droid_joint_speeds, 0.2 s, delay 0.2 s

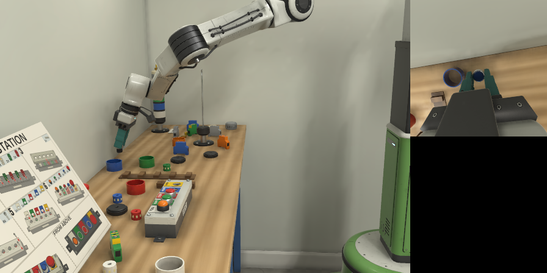R joints -37 75 119 91 130 55 105, 931 -34 74, 35 0 -94, 1 -100 0, 27. Torso joints 541. Base. Camera 435 1451 459, 12 -97 -23, -99 -12 -3

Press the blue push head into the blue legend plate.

[-0.53, 0.11, -0.04, 0.61, 0.14, 0.42, -0.63, 1.00, 0.001, 0.000, 0.000, 0.00]
